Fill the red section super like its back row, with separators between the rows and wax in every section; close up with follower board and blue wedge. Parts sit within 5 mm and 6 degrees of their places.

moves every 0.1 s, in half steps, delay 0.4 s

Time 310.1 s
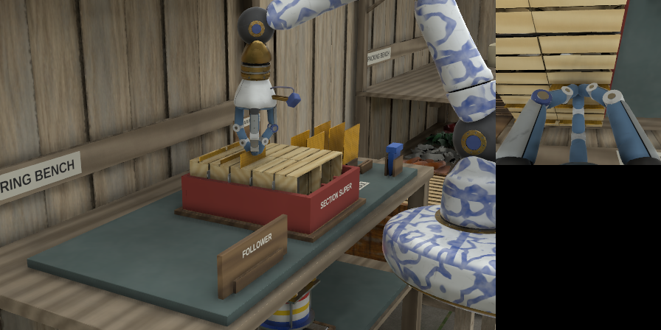C515 R504585593498600505411501454000t500492646i506503646m492504647e583497587

R500500500t500498500i502502500m499501500
Rt500496500i503502500m498502500
Rt500497500
Ri502502500m498501499
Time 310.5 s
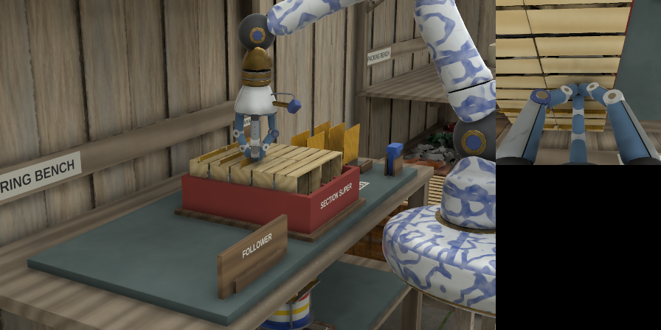C515 R504587593498600505411501454003t500491646i508504646m490505647e583498588

Rt500499500i502501500
Ri502501500
hold
hold
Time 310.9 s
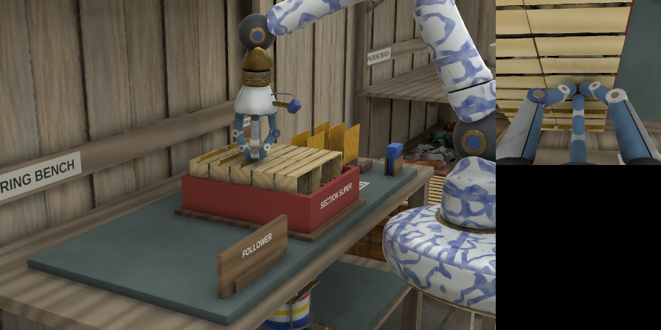C515 R504587593498600505411501454010t500487646i511506646m488507647e583498588

R505482505t500497500i502502500m498501500
R511466516
R530470541
R549484564t500499501
R560492580498500498500
R564496584
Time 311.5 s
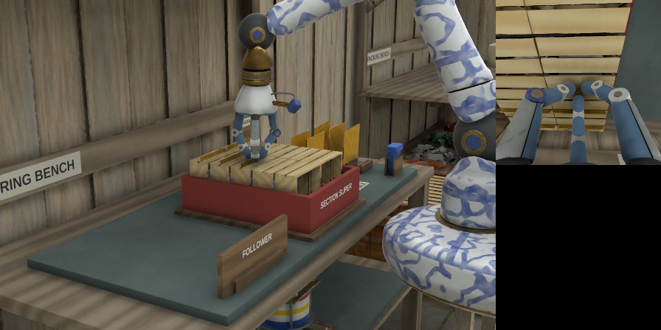C515 R505586593498600505411501454014t500486646i513507646m487508646e583497587

R565500588500498498500
R565498588500498498500
R565498588
R565498588500500498500
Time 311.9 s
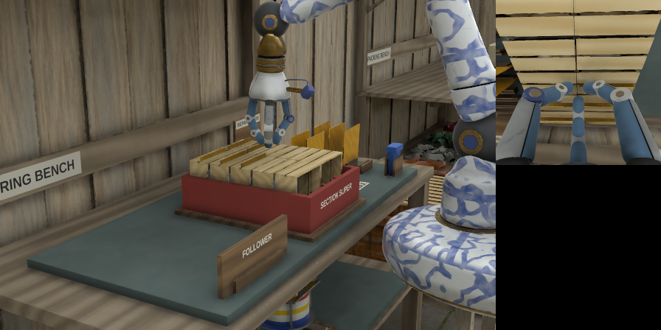C515 R512582603497600505411500454017t500483647i514508646m486508646e591495587

R565498588500500498500
R565498586
R565498588500500498500
R565498586499498496500
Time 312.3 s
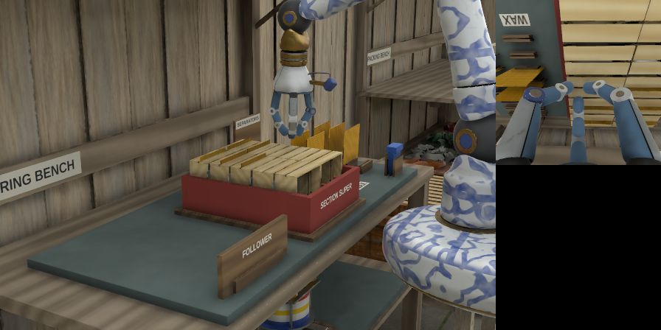C515 R527582623498600504412500453018t500483647i514508646m486508646e597493587

R565498588
R565498586500500498500
R565498586
R565500588500500498500
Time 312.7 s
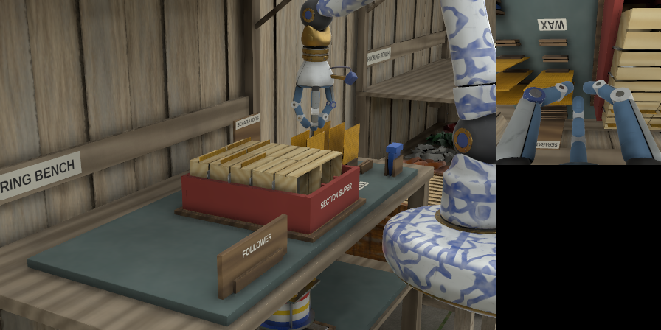C515 R539581639498600503412500453018t500483647i514509646m486508646e600493590

R562502584e513516548
R560508580500498498500
R549518564
R533524545
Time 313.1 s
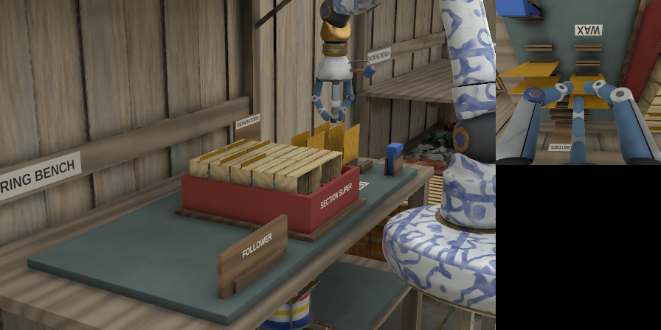C515 R554581660500600502412500452018t500483647i514509646m486508646e602495597

R519518523
hold
hold
hold
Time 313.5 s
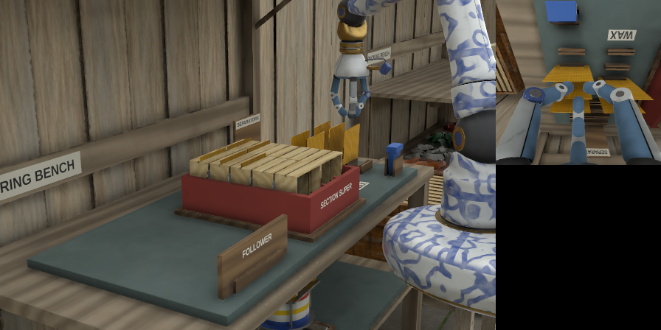C515 R566583676500600501413501451018t500483647i514509646m486508646e604499607

hold
R498506500500502500500
R498512500
R498514500498502500500
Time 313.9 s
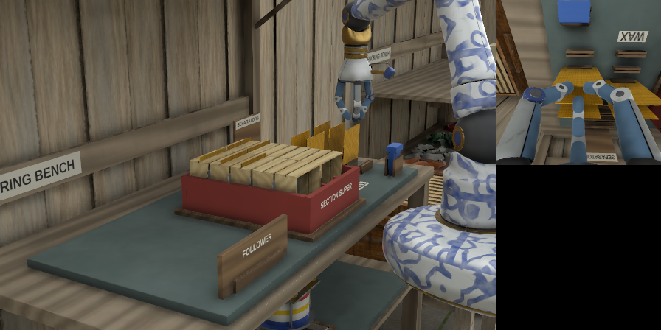C515 R568585679501600501413501451018t500483647i514509646m486508646e605500609

R498514500
R498518500
R500522500t500504499i499499500m502499500
R500518500t500506499i497498500m504498500
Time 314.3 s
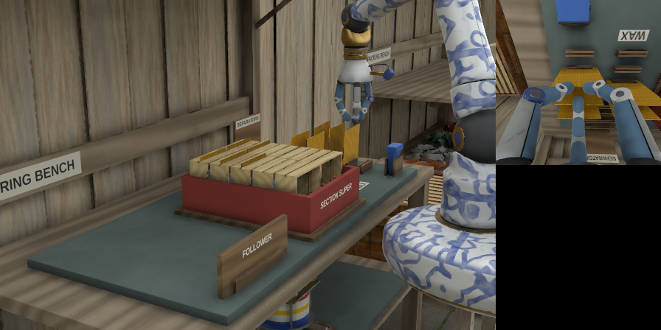C515 R568586679501600501412501452018t500483647i514509646m486508646e604500610

R500512500t500505500
Rt500504500i496498500m504498500
Rt500504500i496498500m504498500
Rt500505500i496498500m504497500
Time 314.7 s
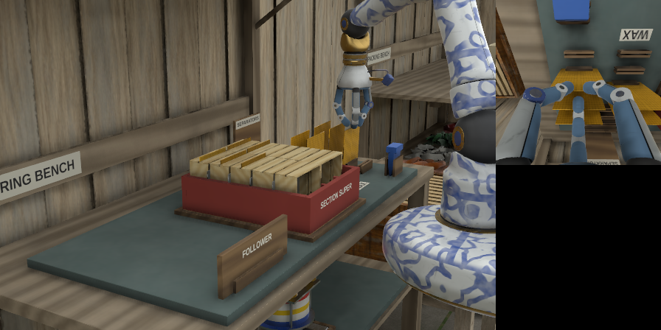C515 R568590679500600500412501452017t500484647i514508646m486508646e604501611

Rt500505500i496498500m502498500
Rt500499500i496497500m499500500
Ri496497500
Rt500503499i498499499m504498498
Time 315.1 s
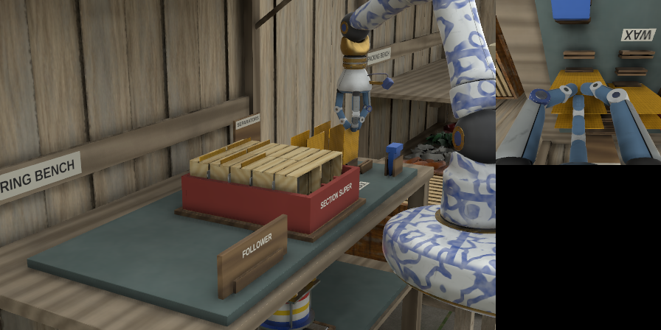C515 R568592679501600500412501452006t500490646i510506646m490506647e604501612

Rt500508497i495497496m508495496
Rt500511495i491495493m512493493
Rt500510495i489494493m512492493
hold
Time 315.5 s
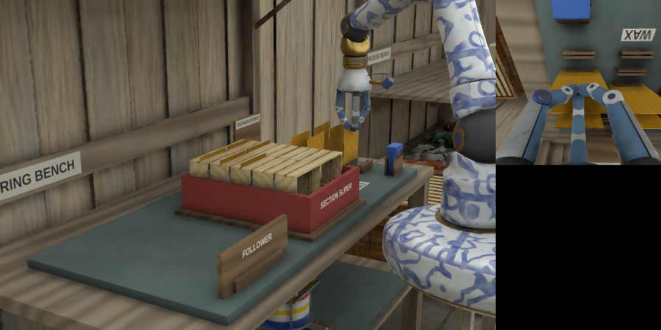C515 R568592679500600500412501452004t500491647i507504647m490506647e604501612

hold
R500476498
R497452494
R485444472
R470446449502502502500
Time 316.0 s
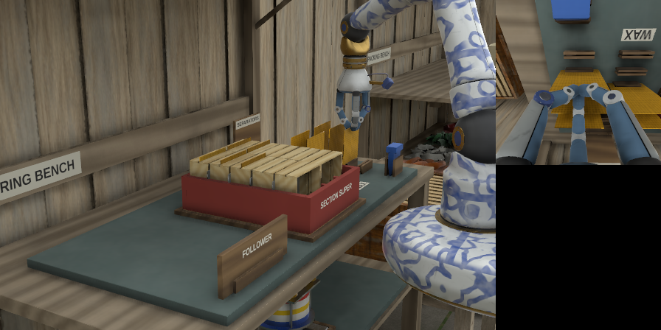C515 R568592679500600500412501453000t500494647i506504646m492505646e604501612

R458446428
R454446417500502502500
R452448415500502502500
R450448416
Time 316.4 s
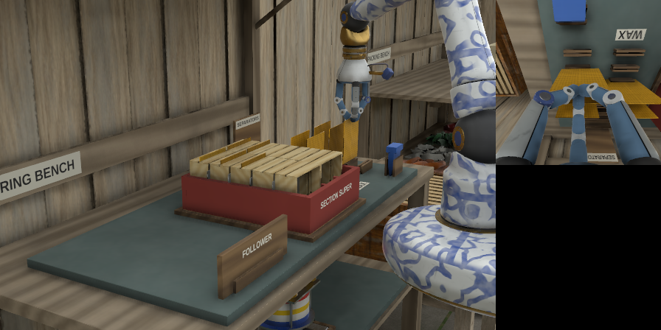C515 R567586678500600501412501453000t500494647i506504646m492505646e604499608

R449448414500502502500
R447448414502502502500
R445454415
R438460418498500502500
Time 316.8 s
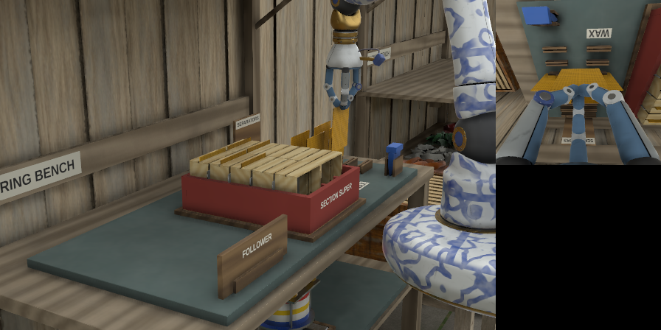C515 R558574663499600502411500454000t500494647i506504646m492505646e604494595

R427474422497500505500
R419488428494500503500
R412494431493500503500
R415498435493500505500
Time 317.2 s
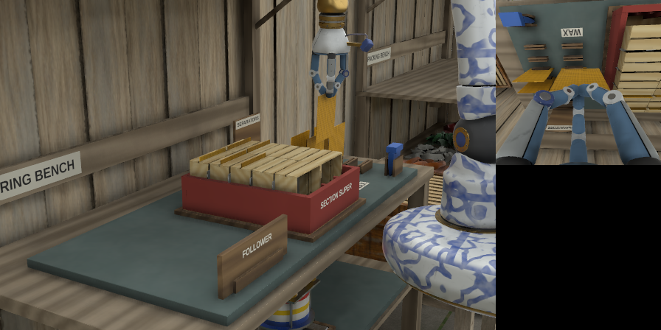C515 R546563643498600505411501455000t500494646i506504646m492505646e605491583

R431502446495500505500
R450504459
R469502475
R486502488
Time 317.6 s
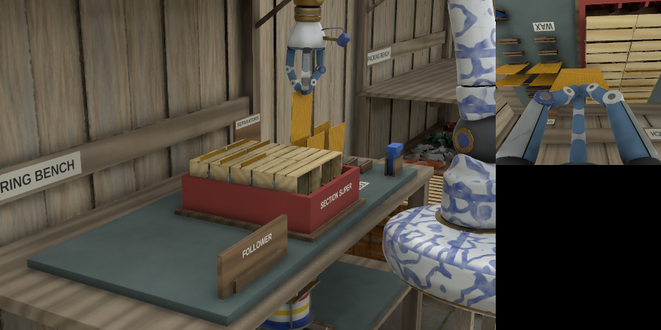C515 R530559627497600502411498455000t500494646i506504646m492505646e601491584

R495500497
hold
hold
hold
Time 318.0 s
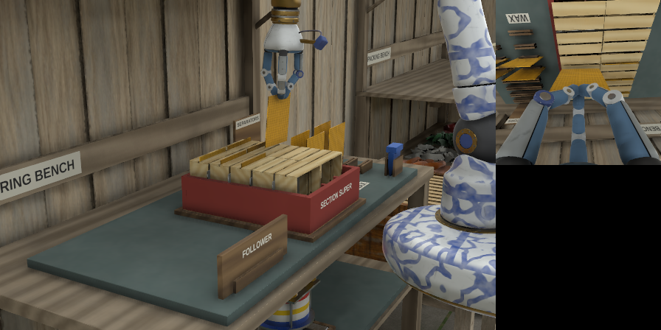C515 R519559618495600500411495455000t500494646i506504646m492505646e597493586

hold
R502504500498500498500
R506506497497500494500
R505508495499500492500
R503508495499500492500
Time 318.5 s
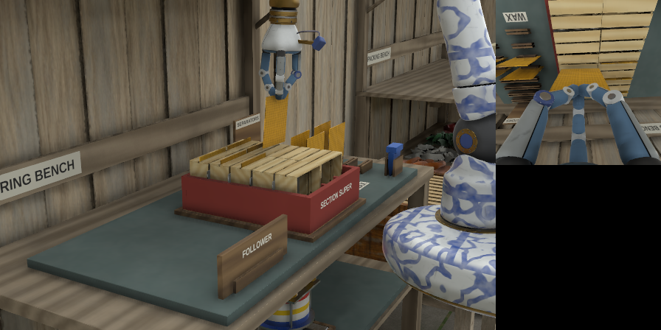C515 R518559617495600499411495455000t500494646i506504646m492505646e596493586

R498508500
R496508503
R500508502
R504508501
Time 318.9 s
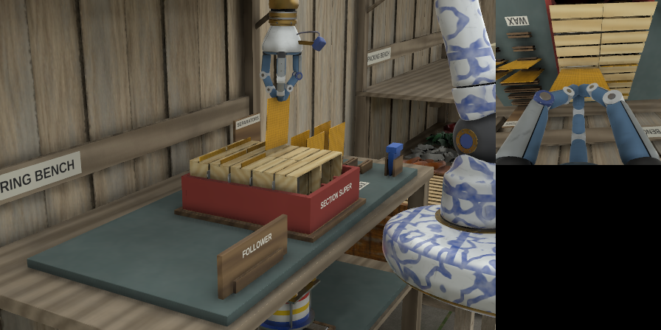C515 R519561617498600498411497455000t500494646i506504646m492505646e595493587

R505506507
R504504509
R503506506
R500510500500500498500
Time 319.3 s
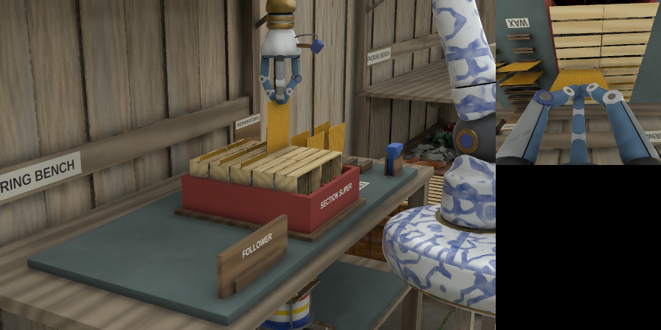C515 R518562617500600498411499455000t500494646i506504646m492505646e594494588

R497510496502500498500
R497508494
R499504494502500500500
R500502498502500500500
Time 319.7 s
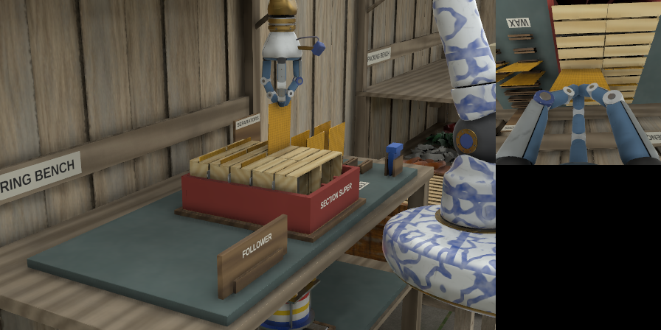C515 R519563618500600498411499455000t500494646i506504646m492505646e594494589

hold
hold
R497514494504500497500
R494532491507500495500
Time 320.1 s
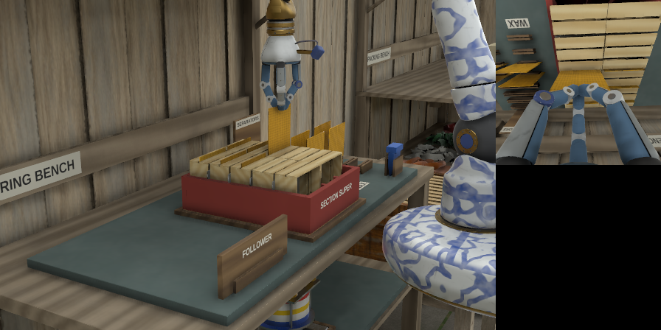C515 R519565617501600498411500455000t500494646i506504646m492505646e594494589

R495552493
R498562498
R500566502e491508520
R500566500
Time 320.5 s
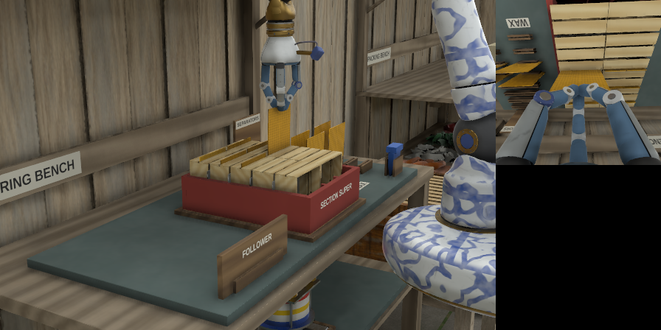C515 R519567617502600500411501455000t500494646i506504646m492505646e593494589

R500552500
R500534500t500507496i492496495m508494495
R500516500t500502499i497498499m503498499
Rt500499500i501500500m499500500
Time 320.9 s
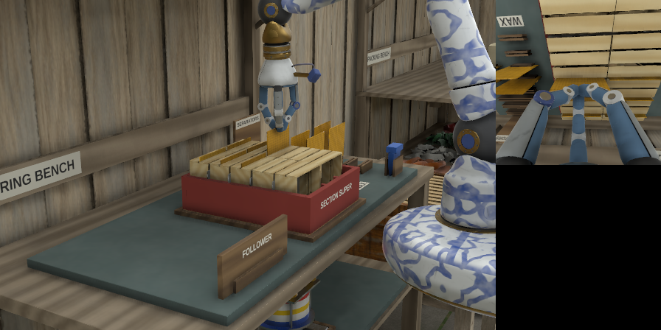C515 R518579616504600502411504455000t500494646i506504646m492505646e591496591

Rt500499500i501501500m499501500
Rt500498499i502501499m499501499
Ri502502499m498501499
Rt500494500i504503500m496502500
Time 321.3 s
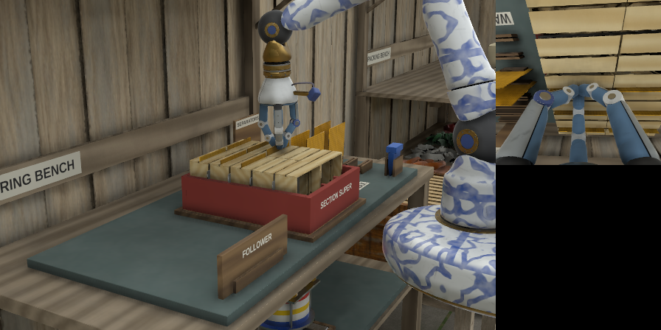C515 R518587616504600502411504455000t500493647i507504646m492505647e589497593

hold
Rm499500500
hold
hold
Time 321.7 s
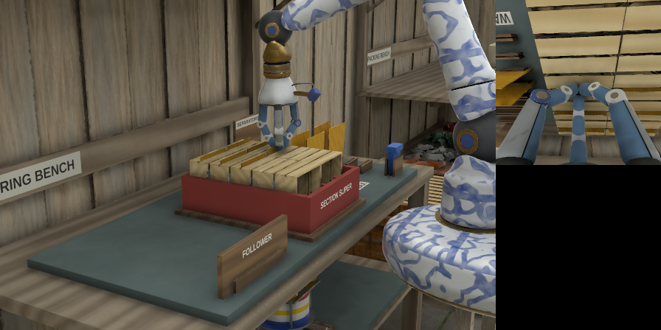C515 R518587616503600502411504455005t500491646i509505646m490507646e589497593

hold
R503482506t500497500i503501500m498501500
R508466513500498500500
R523470536t500498500
R538482562
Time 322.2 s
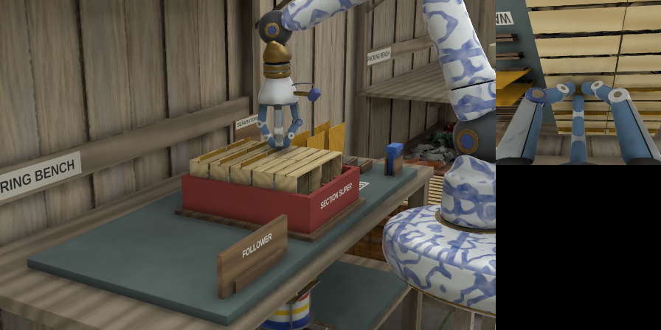C515 R518587616503600502411504455013t500486647i512507646m487508647e589497593

R550494580498498502500
R553496588
R553498588500498502500
R553500588500496500500
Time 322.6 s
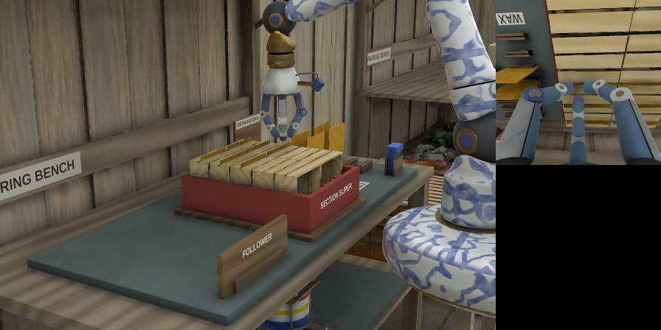C515 R521582621503600502411504454018t500483647i515508646m485508647e592496592

R553502586
R550506580500498502500
R541518566
R529524545
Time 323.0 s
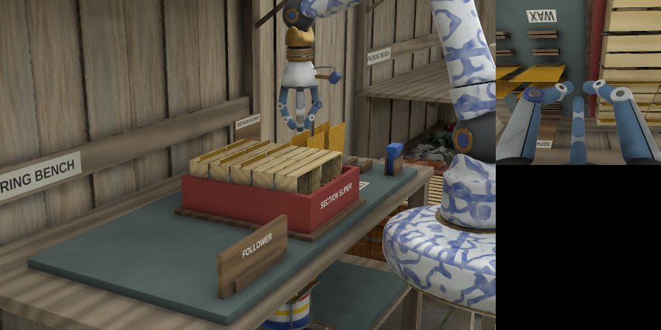C515 R532581639501600501412502453018t500483647i515508646m485509647e596495595

R513518524
hold
hold
hold
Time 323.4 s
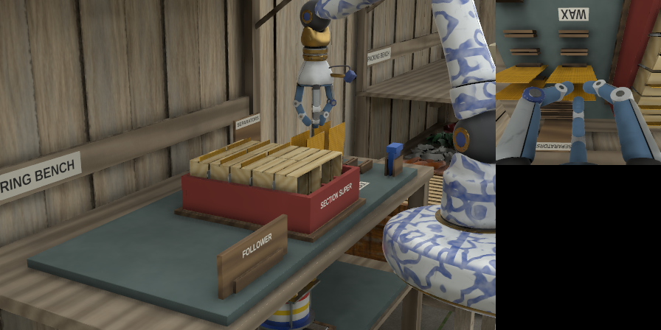C515 R540583654500600501412500452018t500483647i515508646m485509647e598497601

R502504500
R502510498
R502514498
R500514498498500500500
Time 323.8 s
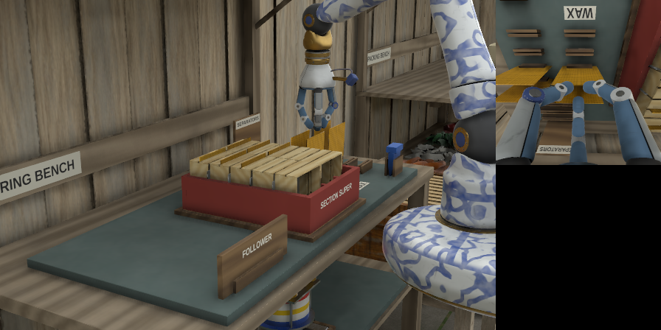C515 R542586657500600501412501452018t500483647i515508646m485509647e598498603

R500518500
R500520500t500503500i498499500m502499500
R500518500t500505500i496498500m504497500
R500512500t500505500
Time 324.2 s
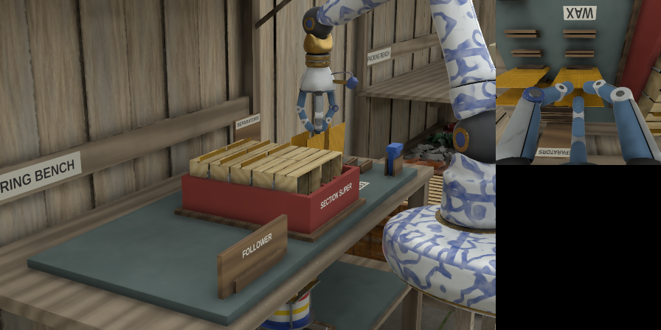C515 R542587657500600501412501452018t500483647i515508646m485509647e598498603

Rt500505500i496498500m505497500
Rt500505500i496498500m505498500
Rt500505500i496498500m505498500
Rt500501500i496498500m501500500
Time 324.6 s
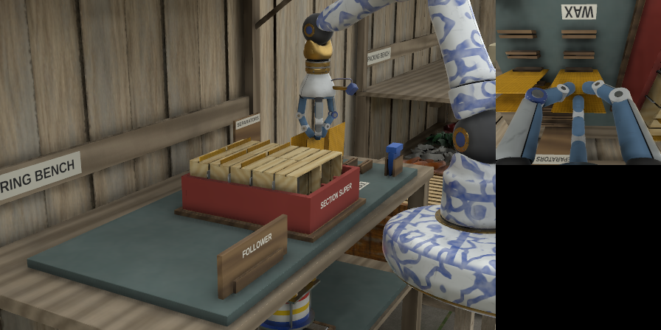C515 R542592656500600500412500452012t500487647i513507646m487507647e598499604

Ri496498500
Rt500499499i495497500
Rt500505498i497498498m507496497
Rt500508496i493496494m511494494
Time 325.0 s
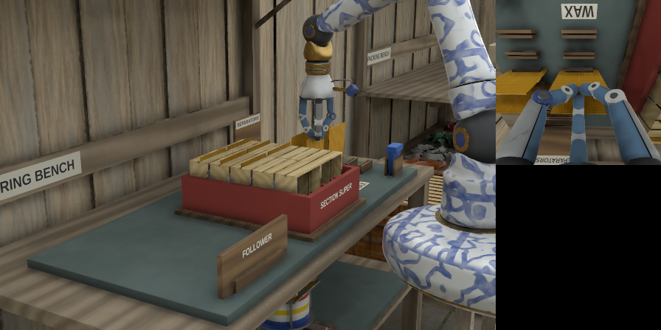C515 R542592657500600501412500452004t500491647i509505647m491506648e597499605

Rt500511495i490495492m514492492
hold
hold
R502474500t500508496
R501448496
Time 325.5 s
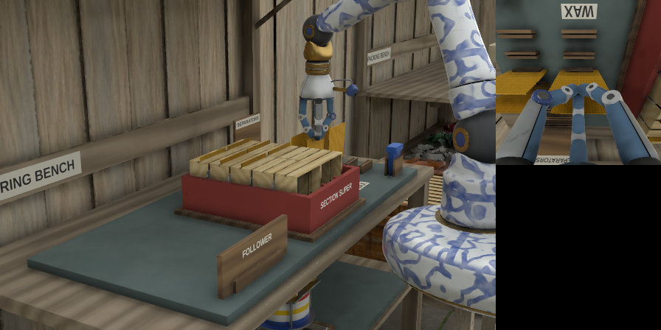C515 R542592657500600501412500452000t500492646i507503646m492505647e597499605

R502428477502502500500
R502420457502502502500
R504412442502504502500
R502412436502504502500
R492420426502504502500
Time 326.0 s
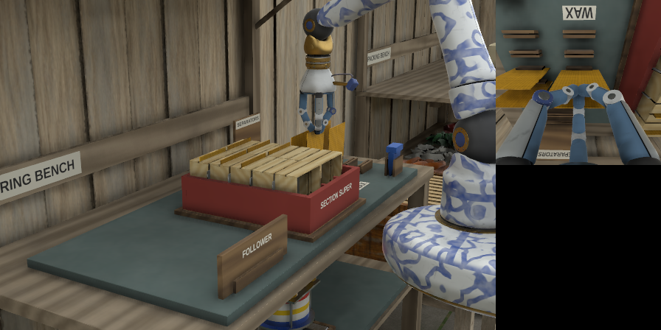C515 R542587656500600501412500452000t500493646i506503646m492505647e598498603

R483432418500502502500
R469458408498502502500
R454482405496502503500
R445496400496500503500
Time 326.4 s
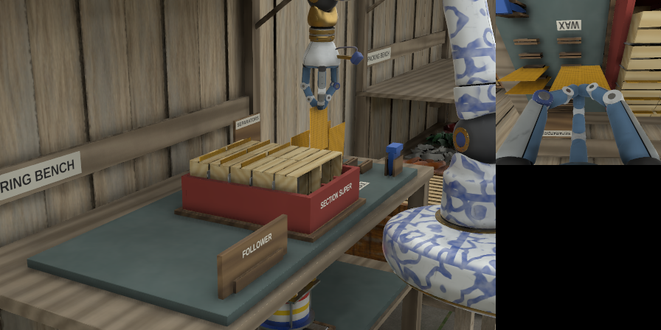C515 R543569646499600503411500454000t500493646i507503646m492505647e603492589

R445498402i489496494m511491493
R445498400494500503500
R445500400
R445500402494500503500
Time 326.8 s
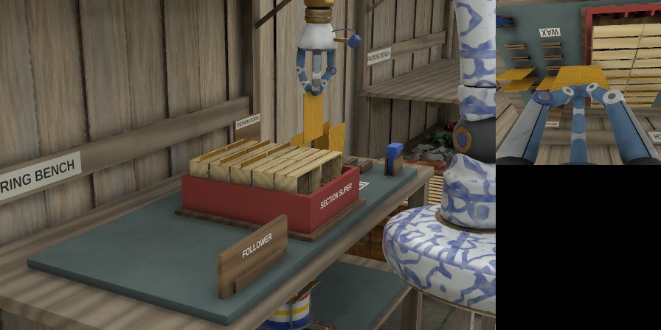C515 R537559627497600504410499456000t500493646i507503646m492505647e605490578

R446500406
R455502421
R467504441
R481502465
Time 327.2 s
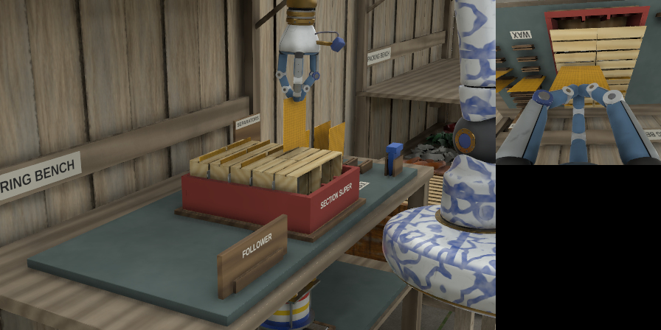C515 R527559609496600502410497456000t500493646i506503646m492505647e604490576

R491502483
hold
R500500500498498500500
hold
